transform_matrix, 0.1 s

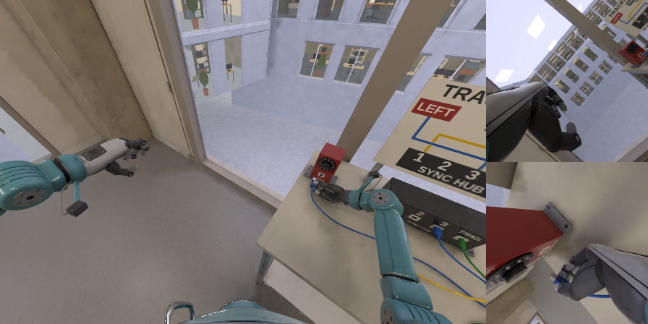R 523 -282 61, 63 78 -5, 13 -17 -98, 9, tips 16 33 125, 24 57 126, 7 57 126. L 467 291 253, 52 -24 -82, -66 50 -56, 16, tips 17 -25 107, 17 -68 108, 6 -43 74. Base. Head 0 46. Camera 121 0 606, 70 0 -72, 0 -100 0
right matrix: 0.767 0.133 0.628 0.523 -0.606 -0.171 0.777 -0.282 0.210 -0.976 -0.051 0.061; gripper: 0.009; thumb: 0.016 0.033 0.125; index: 0.024 0.057 0.126; middle: 0.007 0.057 0.126
left matrix: -0.541 -0.660 0.521 0.467 -0.835 0.496 -0.238 0.291 -0.102 -0.564 -0.819 0.253; gripper: 0.016; thumb: 0.017 -0.025 0.107; index: 0.017 -0.068 0.108; middle: 0.006 -0.043 0.074
base: 0.000 0.000 0.000
head: 0.001 0.802

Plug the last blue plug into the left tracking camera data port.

right matrix: 0.702 0.093 0.706 0.529 -0.703 -0.068 0.708 -0.292 0.114 -0.993 0.018 0.058; gripper: 0.000; thumb: 0.018 0.051 0.119; index: 0.022 0.047 0.123; middle: 0.006 0.047 0.122
left matrix: -0.541 -0.660 0.521 0.467 -0.835 0.496 -0.238 0.291 -0.101 -0.564 -0.819 0.253; index: 0.017 -0.068 0.107; middle: 0.006 -0.044 0.074
